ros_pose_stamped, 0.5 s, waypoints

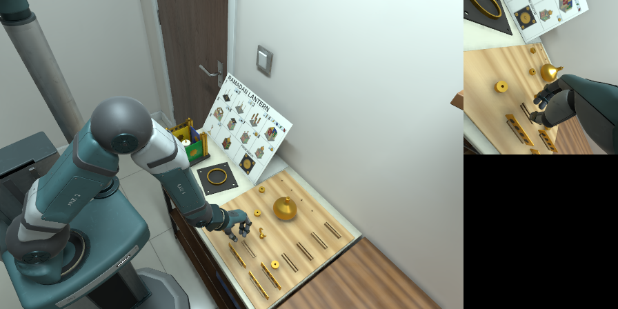R 258 426 80, 31 -1 -95, 4 100 0, 16, tips 15 31 125, 24 62 125, 6 62 125. Base. Camera 541 89 943, -48 48 -73, 69 72 3
pose: {position: {x: 0.2580, y: 0.4258, z: 0.0797}, orientation: {x: 0.019, y: 0.987, z: -0.002, w: 0.157}}
gripper: {position: 0.0158}
thumb: {thumb_x: 0.0151, thumb_y: 0.0315, thumb_z: 0.1246}
index: {index_x: 0.0236, index_y: 0.0625, index_z: 0.1253}
middle: {middle_x: 0.0064, middle_y: 0.0621, middle_z: 0.1253}
base: {forward: 0.0000, left: 0.0000, turn_left: 0.000}

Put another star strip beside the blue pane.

pose: {position: {x: 0.2570, y: 0.4268, z: 0.0796}, orientation: {x: 0.019, y: 0.987, z: -0.002, w: 0.158}}
gripper: {position: 0.0160}
thumb: {thumb_x: 0.0150, thumb_y: 0.0309, thumb_z: 0.1239}
index: {index_x: 0.0236, index_y: 0.0623, index_z: 0.1252}
middle: {middle_x: 0.0063, middle_y: 0.0628, middle_z: 0.1254}
base: {forward: -0.0187, left: 0.0010, turn_left: -0.115}
